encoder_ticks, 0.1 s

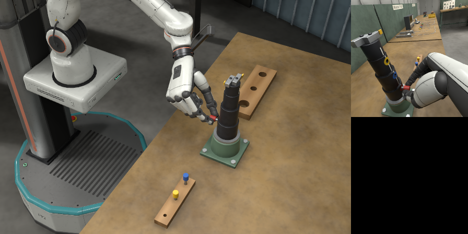R joints -5 6 118 -86 51 150, 686 -103 119, 69 -2 -72, -3 -100 0, 1, tips 21 51 176, 22 83 178, 10 64 89, -15 60 80, -32 60 72. Torso joints 376. Base. Camera 1048 -981 1043, -34 62 -70, 88 48 0
1995,2119,3391,1068,2627,3752,1,21,51,176,22,83,178,10,64,89,-15,60,80,-32,60,72,376,0,0,2048

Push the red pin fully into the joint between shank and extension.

1996,2132,3376,1068,2626,3750,0,22,62,172,24,71,174,9,63,89,-15,61,79,-31,60,72,376,0,0,2048
